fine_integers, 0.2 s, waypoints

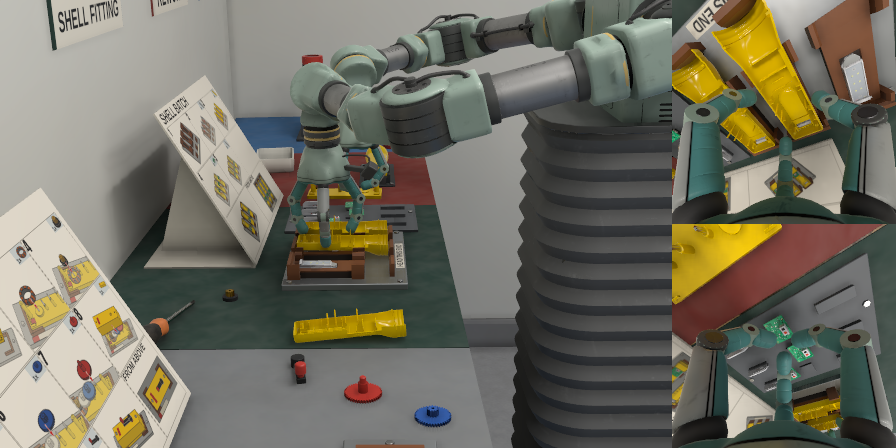R 502 -289 48, 0 0 -100, -50 87 0, 20, tips 0 -18 133, 16 9 133, -15 9 133. L 544 -14 54, -2 -3 -100, 0 100 -3, 73, tips 0 43 147, 39 -21 147, -41 -21 147. Base. Camera 457 1388 519, 5 -95 -31, -100 -4 -3
50155,-28860,4763,-8092,30351,-34,1975,0,-1789,13289,1554,879,13288,-1547,896,13269,54432,-1425,5445,-52,-31230,443,7307,0,4340,14685,3851,-2077,14659,-4146,-2095,14653,0,0,0

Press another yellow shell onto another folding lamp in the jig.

50147,-28868,4782,-8087,30348,-38,1957,0,-1809,13231,1563,875,13299,-1538,889,13275,55315,-3226,6814,63,-31205,2648,7275,0,4324,14685,3750,-2177,14659,-4046,-2095,14653,-3,-3,-1
